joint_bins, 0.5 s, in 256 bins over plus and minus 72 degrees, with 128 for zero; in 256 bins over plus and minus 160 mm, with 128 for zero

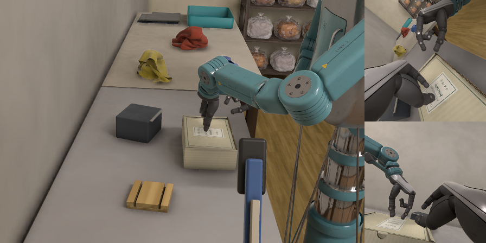R joints 0 34 -64 103 80 54 -34, 360 -79 121, 74 48 -46, 62 -22 76, 10, tips 16 29 124, 15 64 126, 6 43 74. L joints 48 20 -65 84 66 -57 -41, 439 -2 89, 9 0 -100, -3 100 0, 9, tips 15 -30 124, 15 -65 126, 7 -44 74. Torso joints 389. Base. Camera 529 1217 641, -1 -91 -41, -100 -1 5

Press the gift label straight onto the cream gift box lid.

128 128 128 128 128 128 128 26 128 128 128 128 128 128 128 128 128 126 129 127 129 126 130 128 25 128 128 128 128 128 127 128 128 128 128 128 128 128
